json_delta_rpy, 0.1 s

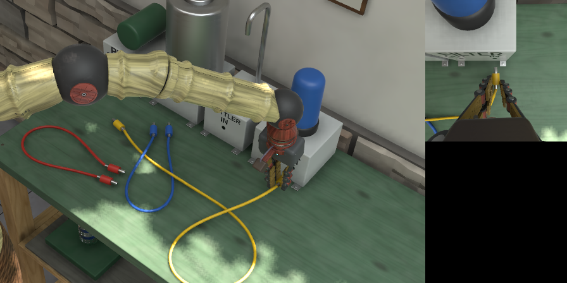R 490 -655 62, 21 -5 -98, -27 -96 0, 17. Camera -573 -788 1229, 68 20 -71, 34 -94 7

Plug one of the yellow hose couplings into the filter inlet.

{"arm": {"position": {"x": 0.7, "y": 0.0, "z": 0.1}, "grip": 0.00}}
